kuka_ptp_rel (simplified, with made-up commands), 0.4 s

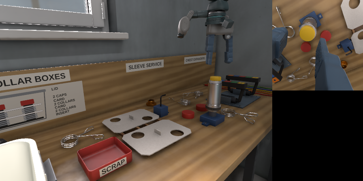R joints 18 21 119 3 38 44, 473 -137 1039, 4 2 -100, 90 44 4, 55. Torso joints 262. Camera 360 553 1099, 55 -80 -25, -83 -56 -4

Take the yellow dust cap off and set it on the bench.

PTP_REL {A1 0.26, A2 5.16, A3 0.80, A4 0.35, A5 -5.50, A6 -0.72}
GRIP(51.8)
